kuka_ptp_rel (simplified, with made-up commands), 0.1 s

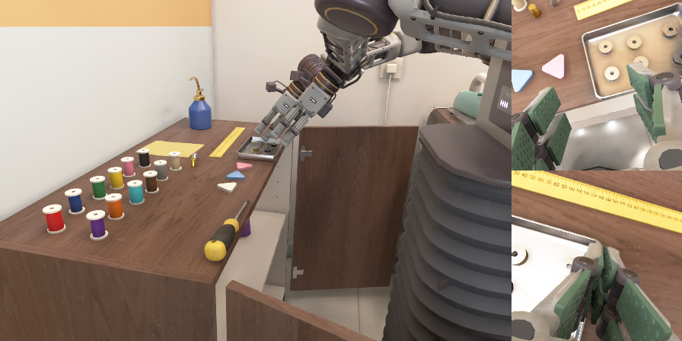R joints 109 81 -124 117 57 -48 -130, 601 -404 857, 61 0 -79, 0 -100 0, 2. L joints 105 -15 -108 83 -111 77 -76, 517 -253 904, 60 0 -80, -1 -100 0, 70. Torso joints 261. Camera 388 639 1160, 21 -90 -37, -97 -23 1

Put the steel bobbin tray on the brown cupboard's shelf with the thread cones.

R: GRIP(0.0)
L: PTP_REL {A1 -0.58, A2 0.04, A3 -0.51, A4 -1.73, A5 -0.13, A6 -0.99, A7 -1.36}
L: GRIP(29.8)
